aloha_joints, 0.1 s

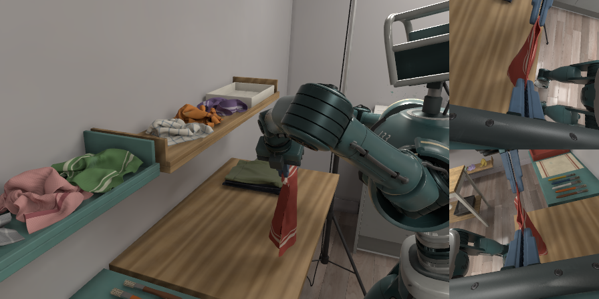R joints 67 61 -57 128 -65 57 -31, 354 -74 1115, 0 83 -56, 100 0 0, 2. L joints 137 42 -127 124 -41 41 -37, 356 50 1113, -1 -57 -82, -100 1 0, 3. Torso joints 426. Base. Camera 138 973 1509, 37 -87 -33, -92 -39 1
[2.393, 0.731, -2.210, 2.157, -0.711, 0.724, -0.640, 0.02, 1.169, 1.071, -0.992, 2.227, -1.127, 0.995, -0.545, 0.02, 0.426, 0.000, 0.000, 0.000]

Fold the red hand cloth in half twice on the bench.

[2.415, 0.746, -2.230, 2.218, -0.735, 0.690, -0.608, 0.00, 1.170, 1.106, -1.021, 2.280, -1.138, 0.962, -0.531, 0.00, 0.426, 0.000, 0.000, 0.000]
